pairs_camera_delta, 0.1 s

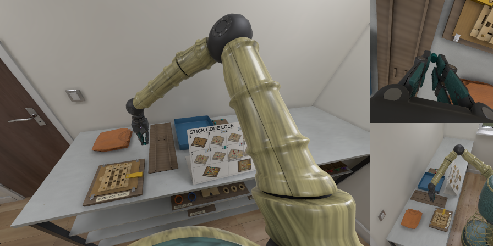R -245 104 753, 1 80 60, -98 12 -14, 14. Base. Camera 1501, 0 -80 -60

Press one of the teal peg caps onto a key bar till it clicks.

position x=-47 y=+17 z=-24 rotation rx=+0.0 ry=-0.2 rz=+0.2 grip=-14 | base forward=+0 left=+0 turn_left=+0.0
